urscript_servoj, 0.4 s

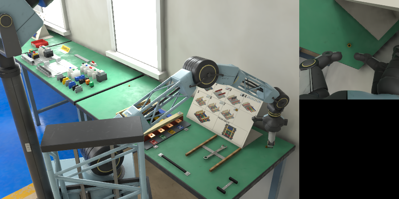R joints 67 60 -12 64 19 52 -58, 340 -845 51, 10 -8 -99, 90 -42 13, 32, tips 0 -31 156, 30 124 157, 0 23 160, -30 124 157. Torso joints 480. Base. Camera -883 -93 1066, 86 -9 -49, -13 -99 -4
servoj([1.1665, 1.0391, -0.2105, 1.1172, 0.3241, 0.9083, -1.0091])
rq_move(202)
set_thumb([0.000, -0.031, 0.156])
set_index([0.030, 0.124, 0.157])
set_middle([0.000, 0.023, 0.160])
set_ring([-0.030, 0.124, 0.157])
set_torso([0.480])
set_base([0.000, 0.000, 0.0000])

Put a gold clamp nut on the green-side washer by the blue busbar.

servoj([1.1492, 1.0167, -0.2236, 1.1966, 0.4157, 0.8036, -0.8212])
rq_move(230)
set_thumb([0.000, -0.022, 0.157])
set_index([0.030, 0.124, 0.158])
set_middle([0.000, 0.016, 0.159])
set_base([0.000, 0.000, 0.0002])
